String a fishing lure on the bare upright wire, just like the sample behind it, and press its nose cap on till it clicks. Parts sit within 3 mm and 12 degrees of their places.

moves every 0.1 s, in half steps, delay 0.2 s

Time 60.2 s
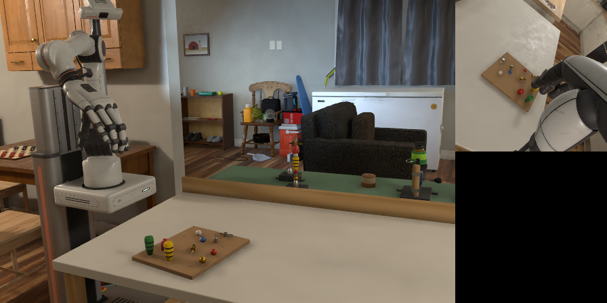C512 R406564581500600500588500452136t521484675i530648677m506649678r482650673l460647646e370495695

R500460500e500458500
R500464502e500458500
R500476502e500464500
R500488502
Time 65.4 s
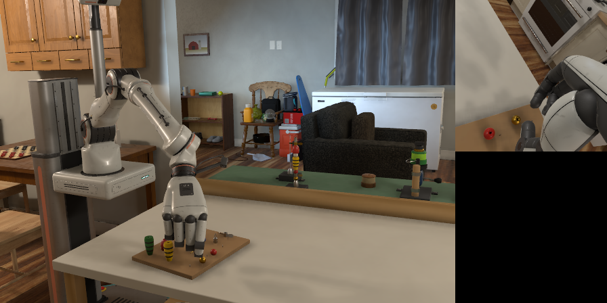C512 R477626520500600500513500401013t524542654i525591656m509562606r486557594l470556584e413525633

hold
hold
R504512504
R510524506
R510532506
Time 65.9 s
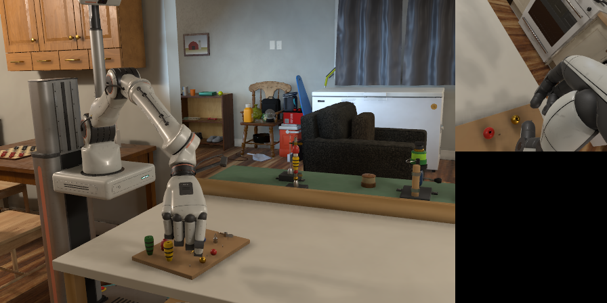C512 R476625520500600500513500401013t524542654i525591656m509562606r486557594l470556584e413525633

R508528504
R502524502
R500518502
R498510502
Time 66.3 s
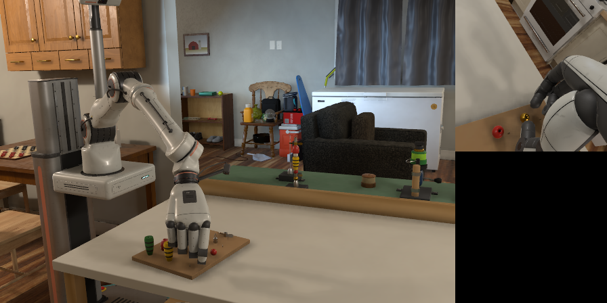C512 R478632521500600500513500401013t524542654i525591656m509562606r486557594l470556584e414528632

R498508502
R500508502
R498508504i499501501
Rt500501500i499500501m500500499r500500499
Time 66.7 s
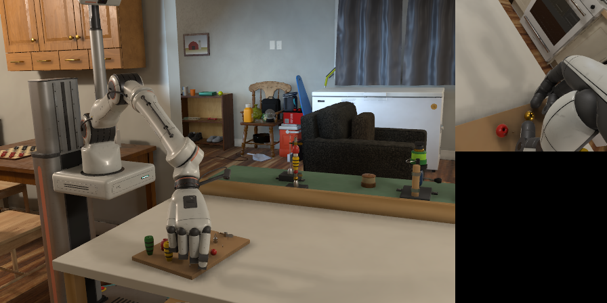C512 R478634521500600500513500401013t524542654i525590655m509562606r486557594l470556584e415530631

Rt500502500i500499501m500500496r500500496l500501497
R498506504m500499495l500500496
R500500506m500500495r500500496
R500496508t500502499m500500495r500500496l500501497
R500494508t500499500i500501501m500500503r500500503l500500503
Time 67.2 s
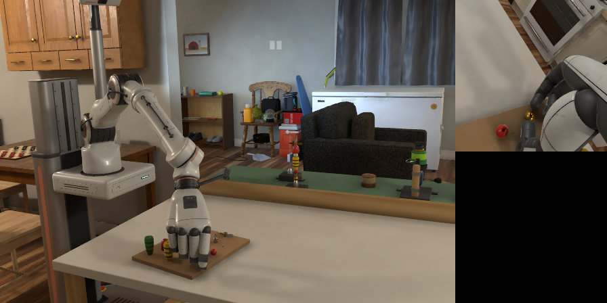C512 R479634521501600500513500401011t524543654i525590655m509562601r486557590l470556581e415530631

Rm500499505r500500503l501499504
Ri499502501m500500503
Ri499501500m500501503r500500502l500500502
Rt500503500i500497500
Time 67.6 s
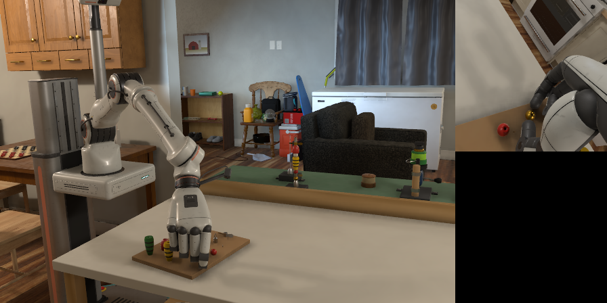C512 R479634522500600500513500401011t524543654i525590656m509561603r486557592l470555583e415529632

Rt500505500i501495500l500500501
hold
Ri501495500
Rt500502501i500495500
Ri500495500
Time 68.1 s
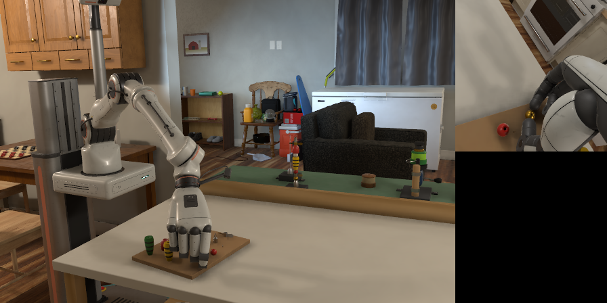C512 R479634521500600500513500401006t524547654i525587657m509562605r486557593l470555585e415529632

Rt500503500i500495500
Rt500500499i500499499
Rt500502498i500498498m500500496r500501497l501501497
Rr500500496l501501496
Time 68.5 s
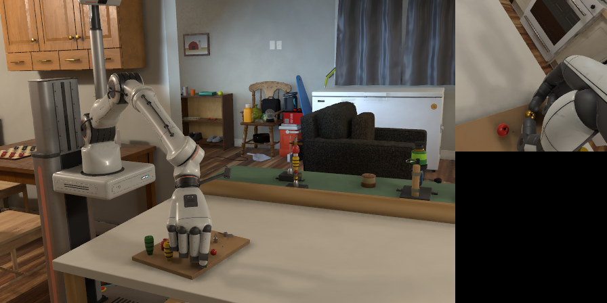C512 R479634521500600500513500401003t524548655i525583657m509562605r486557593l470555585e415529632

Rt501504499i501496499m500500495r500500496
Rm500500495r500500496l500500496
Rr500500496
Rt500503499m500500496r499501496l500501497
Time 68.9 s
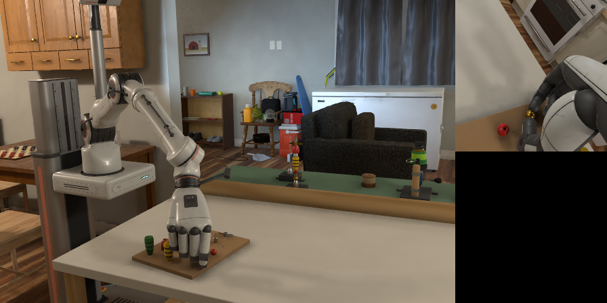C512 R479634521500600500513500401002t524548654i526582656m509562602r486557590l470556582e415529632

Rm500500496l500501497
hold
R500494502r500502498
R500490502
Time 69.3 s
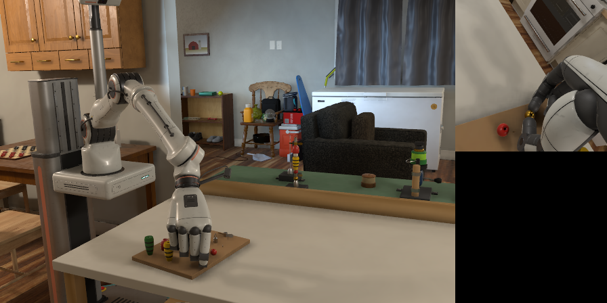C512 R479634521500600500513500401002t524548655i526582657m509562596r486558585l469557577e415529632

R500484502
R498478502
R498476502
R498484502
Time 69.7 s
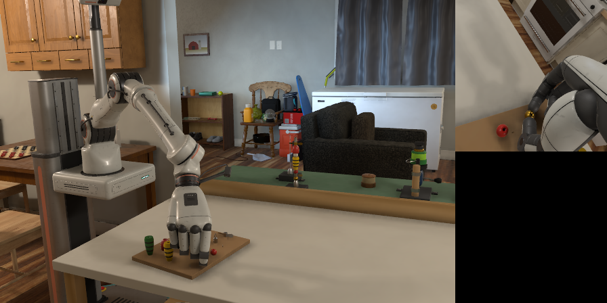C512 R479632521500600500513500401002t524548655i526582657m509562594r486559584l469557576e415528632

hold
hold
R506484518
R512468538500502500500
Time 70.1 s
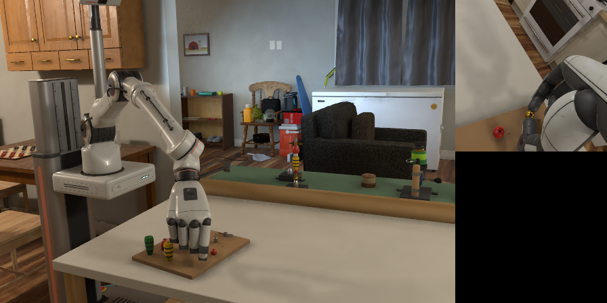C512 R479629521500600500513500401002t524548655i526582657m509562594r486559584l469557576e414527633

R522452562
R528448580500504502500
R534446590500506502500
R536448596500506502500
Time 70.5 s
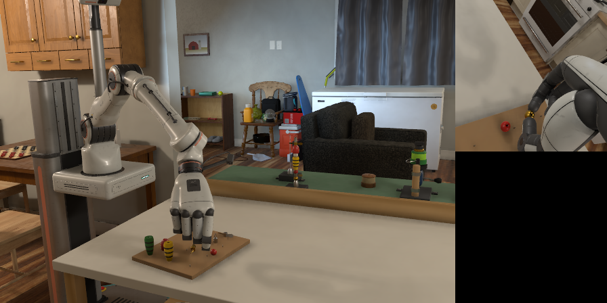C512 R481624529501600500512500401002t524548655i526582657m509562594r486559584l469557576e414521638

R534452598502506502500
R534454598502506500500
R536454600502506500500
R536456600502506502500
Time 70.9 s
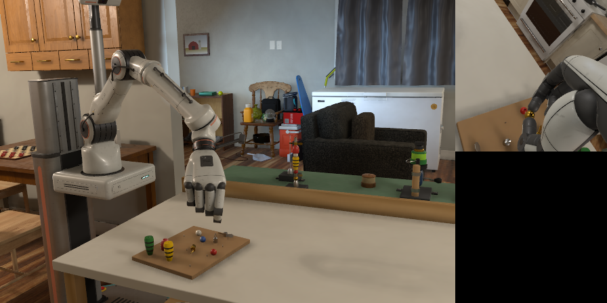C512 R489613548500600499507499400002t524548655i526582657m509562594r486559584l469557576e415509650

R536458600502506502500
R536460600504506502500
R536460600504508502500
R536462600502508502500
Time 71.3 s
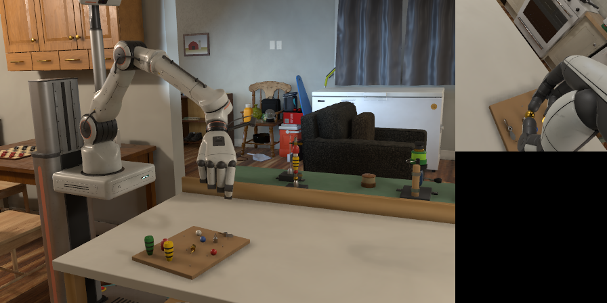C512 R497604569500600499503499400002t524548655i526582657m509562594r486559584l469557576e415502662

R536462600502508500500
R538462602502508500500
R536466602502506502500
R538466602502506502500
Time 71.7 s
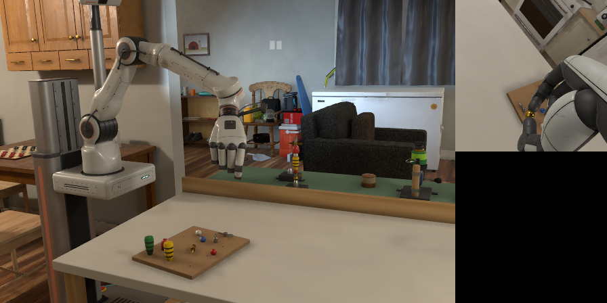C512 R505596590501600499497499400002t524548655i526582657m509562594r486559584l469557576e415498672

R538468602502508500500
R536470602502508500500
R536472604502506502500
R538472604504506502500
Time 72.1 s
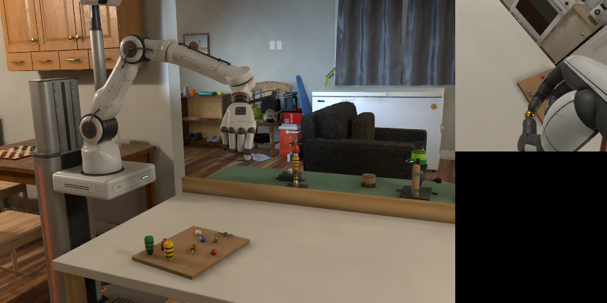C512 R513589609500600499492499400002t524548655i526582657m509562594r486559584l469557576e417497680

R538474602504506500500
R538478602502506500500
R536482604502506502500
R538484604502504502500
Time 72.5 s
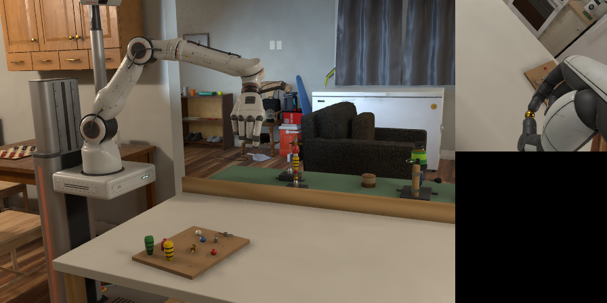C512 R522583634501600499486499401002t524548655i526582657m509562594r486559584l469557576e422499687

R536488600502504500500
R532492594t502503499
R524496572502502500500
R518500548
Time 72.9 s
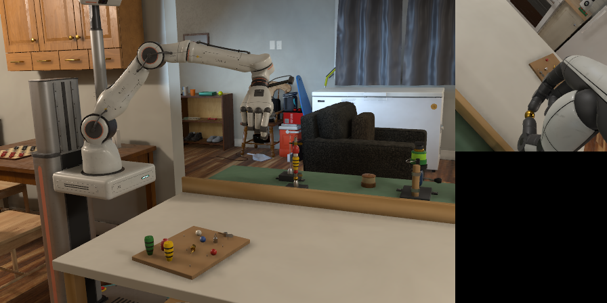C512 R530580653500600499482499402002t524548655i526582657m509562594r486559584l469557576e429504694

R508500522
hold
hold
hold
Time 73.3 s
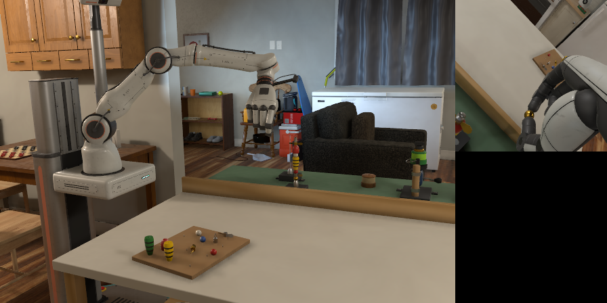C512 R535579667500600499481499402002t526548655i526582657m509562594r486559584l469557576e433508698

hold
hold
R496498498
hold
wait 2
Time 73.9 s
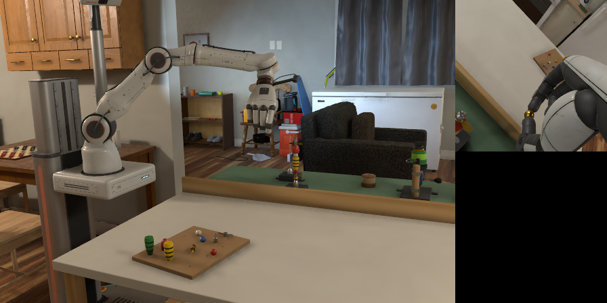C512 R535579667500600500481500402002t526548655i526582657m509562594r486559584l469557576e433508698

B500503500
B499512500
R498500500 B497526500
B496539500
B496550500
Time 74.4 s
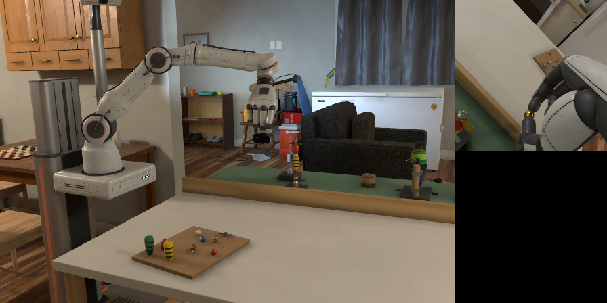C512 R536579668500600500481500402002t526548655i526582657m509562594r486559584l469557576e434508700

B495557499
B494562499
B494563500
B495560500
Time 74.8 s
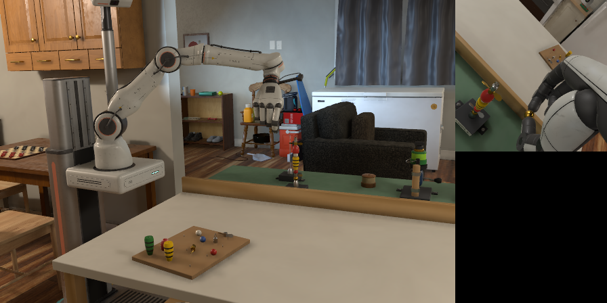C512 R544580687500600500481500402002t526548655i526582657m509562594r486559584l469557576e442508718

B495554500
B496545500
B497534500
B498521500
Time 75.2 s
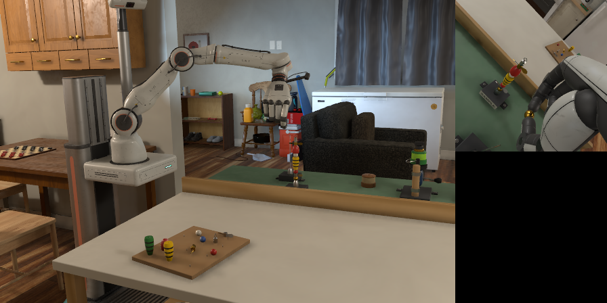C512 R554580711500600500481500402002t526548655i526582657m509562594r486559584l469557576e452508742

hold
Rt499503499
hold
hold
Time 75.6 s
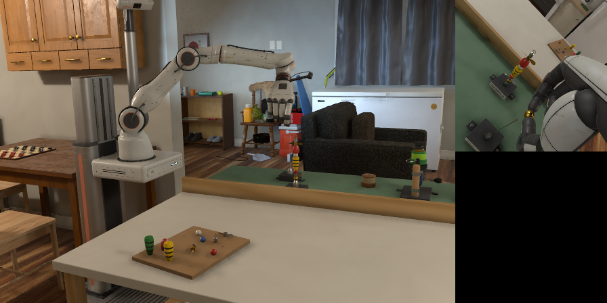C512 R558580721500600500481499402002t526548655i526582657m509562594r486559584l469557576e456508752

hold
hold
hold
R498498500
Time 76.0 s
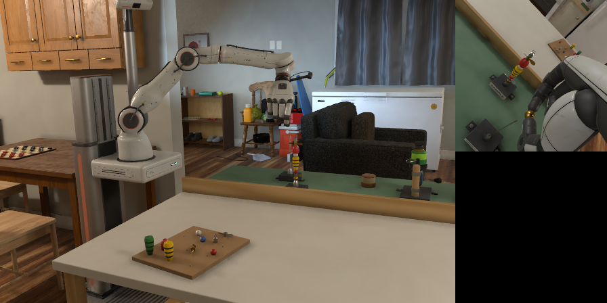C512 R558580720500600500481500402002t524548655i526582657m509562594r486559584l469557576e456508751

R504504502
R510512504
R510516504
R504514502
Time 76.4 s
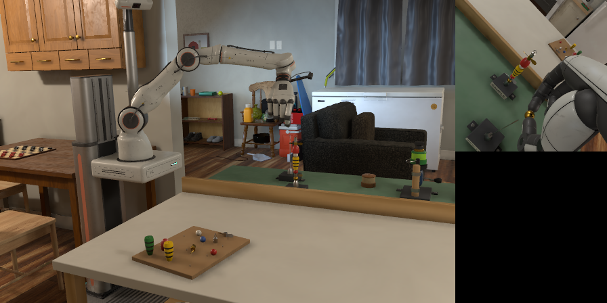C512 R559581721500600500481500402002t524548655i526582657m509562594r486559584l469557576e457509752

R498512500
R496512500
R498512500
R498510500
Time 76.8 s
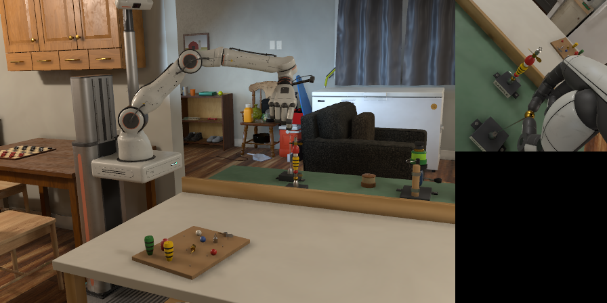C512 R560584721500600500481500402002t524548655i526582657m509562594r486559584l469557576e459511752

hold
R496500498
hold
hold
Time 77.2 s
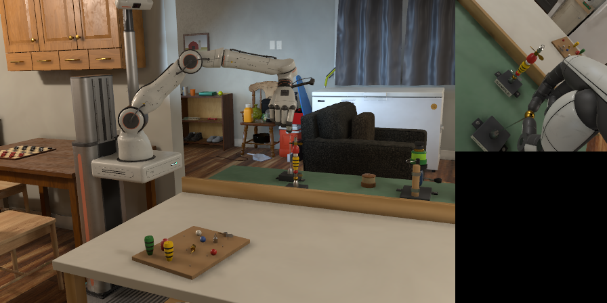C512 R560586721500600500481500402002t524548655i526582657m509562594r486559584l469557576e459511752

R498518500
R496544500500500498500
R494564500500500494500
R494564498498500486500
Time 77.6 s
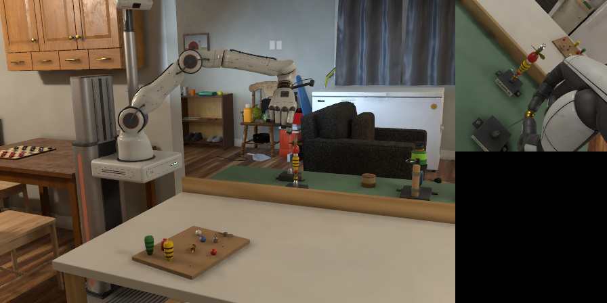C512 R560589721500600500481500402002t524548655i526582657m509562594r486559584l469557576e459511752

R494560498494500474500
R494554500494500466500
R492550500494500462500
R492550500494500462500
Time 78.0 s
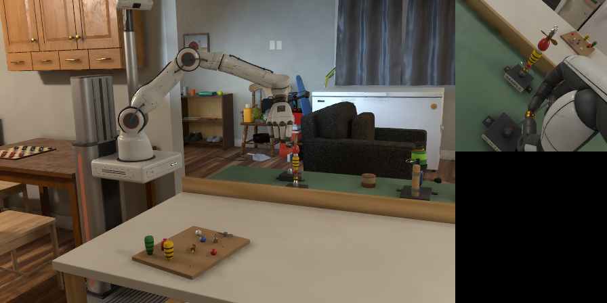C512 R560604721513599497481500402002t524548655i526582657m509562594r486559584l469557576e457509752

R494560502494500472500
R494568502498500484500
R496560500t500503499i500498499l501501500
R496544498500500498500i500498499
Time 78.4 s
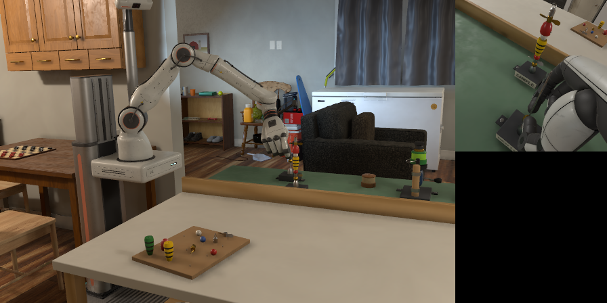C512 R561616721535593493481500402000t524550654i526579656m509562594r486559584l469557576e452504753

R498520498t500503501i500497501m499500512r500498510l501498509
Rt500500501i500500501m499500511l500498508
Rt500501500i500499500m500500505r500499504l500499504
Ri500499500m500500496r500500496l501501497
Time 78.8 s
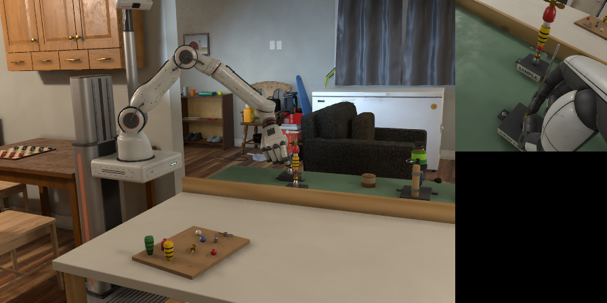C512 R561622721538592493481500402000t525551653i526579655m509561600r486558589l470556581e454506754

Rm500500497r500500497l501500498
R496512500i500500501m500500501r500500501l500500501
R494512500t500500501m500500503r500500503
Rt500499501i500501501m500500503r500500503l500500502
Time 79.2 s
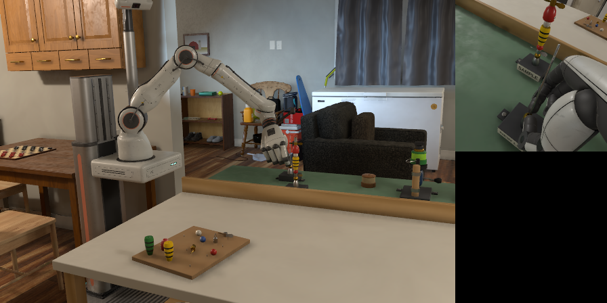C512 R561622721537593493481500402000t525551653i527579654m509562600r486557589l470556581e454506754

Rt500497501i500502500
R496504498t500497500i500502499
R492494498t500494501i499507500m500500501
R478480496t500492501i498510501m500500501r500500501l500500501
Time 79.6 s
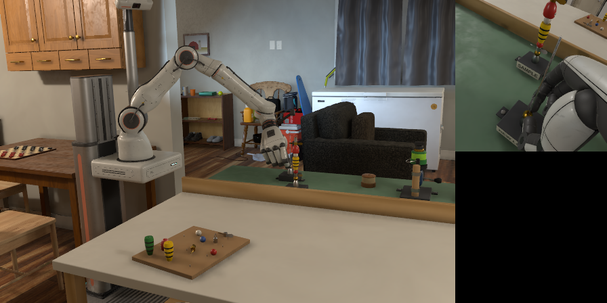C512 R561624721537593493481500402000t525550654i527581655m509562603r486557592l469556583e455507754

R462466488t500495501i498508501m500500501
R446458466m500500501
R434458440500500504500r500500501
R434466418502498506500
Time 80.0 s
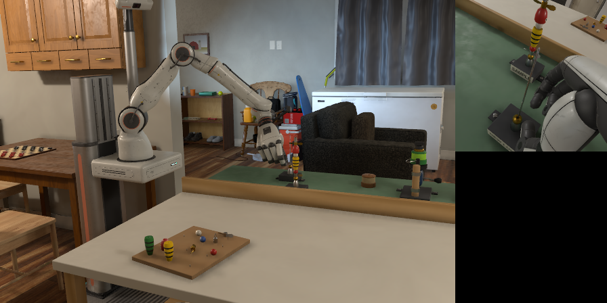C512 R555620719537593493481500402013t525542654i525591656m509562604r486557593l469556584e451503753

R440474408502498506500
R446482402500500508500
R450486400500500508500
R452490398500498508500
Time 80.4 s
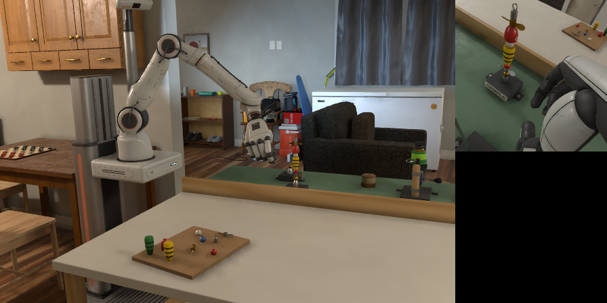C512 R541613702534594495482501402013t524542655i525591656m509561605r486557594l469556584e439494747

R452492396500498508500
R456494396500498508500
R458496394500500508500
R460498394500500508500
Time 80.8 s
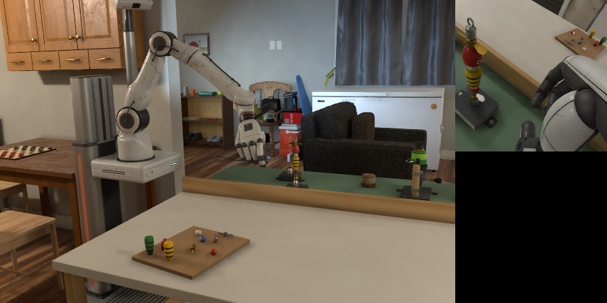C512 R531612680528596496484501401013t524542655i524591656m509561605r486557594l469556584e433492740

R462500392498498508500
R462502394498498508500
R462504396500498508500
R464504394500498508500
